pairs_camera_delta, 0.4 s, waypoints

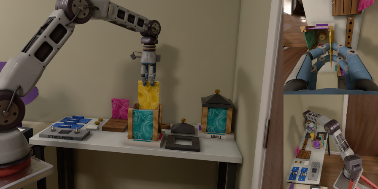R 33 -56 1264, -2 98 20, 21 -19 96, 0, tips 18 -6 145, 18 6 146, -18 6 145, -18 -6 145. Base. Camera 470, 1 -98 -20

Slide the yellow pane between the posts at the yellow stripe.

position x=-1 y=+76 z=+14 rotation rx=+0.9 ry=-0.1 rz=-0.2 grip=+1 thumb thumb_x=-1 thumb_y=+24 thumb_z=-16 index index_x=+1 index_y=-37 index_z=-27 middle middle_x=+1 middle_y=-33 middle_z=-23 ring ring_x=+1 ring_y=+34 ring_z=-24 | base forward=+0 left=+0 turn_left=+0.0
